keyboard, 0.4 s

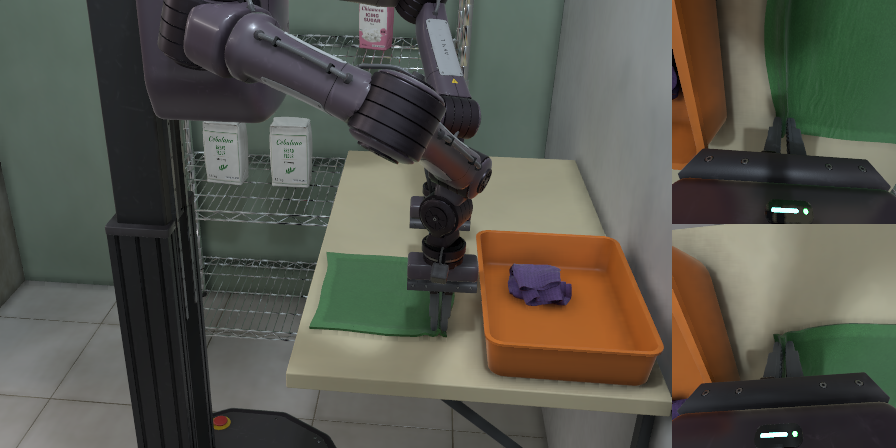R 171 735 1085, 1 100 0, -99 1 11, 5. L 193 735 1300, 0 100 0, -99 0 11, 7. Base. Camera 1531, 0 45 89, 100 0 0

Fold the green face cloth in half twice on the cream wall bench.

R> a12 r21 w2 x1 L> a14 r21 w1
